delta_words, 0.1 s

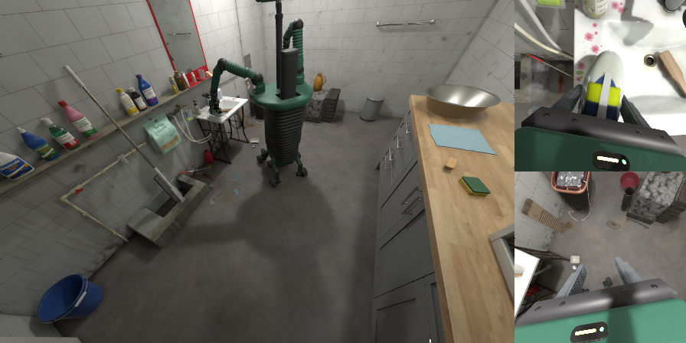R 253 559 2204, -4 94 33, 99 0 13, 65. L -565 872 1848, -27 94 22, 64 1 77, 79. Base. Camera 1648, -7 71 70, 100 9 0

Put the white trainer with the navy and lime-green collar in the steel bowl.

R right 0 tipaway 0 L right 19 up 45 away 7 cw 1 close 10 B500500500
